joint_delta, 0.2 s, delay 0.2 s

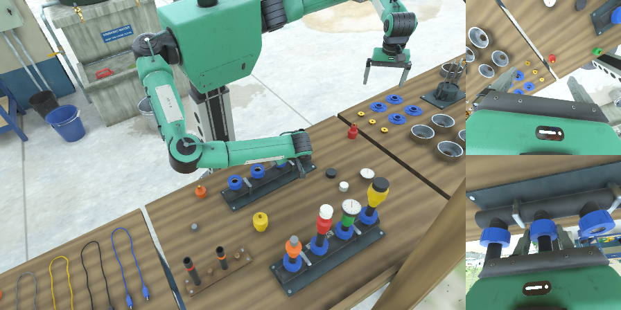R joints 68 10 -95 84 -79 88 -108, 431 47 97, -54 -1 -84, 1 -100 0, 52. L joints 122 77 -121 112 96 -88 -14, 491 455 319, 0 0 -100, -73 -69 0, 108. Torso joints 777. Base. Camera 1093 -415 983, -64 26 -72, 48 87 -11

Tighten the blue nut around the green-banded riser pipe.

R485547519544493430629494 B500500500
